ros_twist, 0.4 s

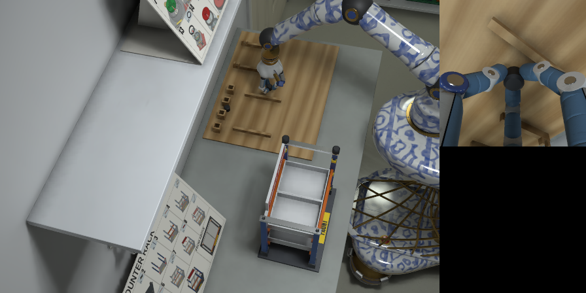R 615 -113 53, 1 0 -100, 99 12 1, 16, tips 0 -15 147, 14 8 146, -14 8 146. Base. Camera 306 1158 1684, 21 -50 -84, -96 -28 -8

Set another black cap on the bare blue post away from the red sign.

twist: {linear: {x: -0.011, y: 0.022, z: 0.017}, angular: {x: 0.00, y: 0.00, z: 0.00}}
gripper: {position: 0.001}
thumb: {thumb_x: 0.000, thumb_y: 0.000, thumb_z: 0.000}
index: {index_x: 0.000, index_y: 0.000, index_z: 0.000}
middle: {middle_x: 0.000, middle_y: 0.000, middle_z: 0.000}
cmd_vel: {linear: {x: 0.000, y: -0.002}, angular: {z: 0.000}}
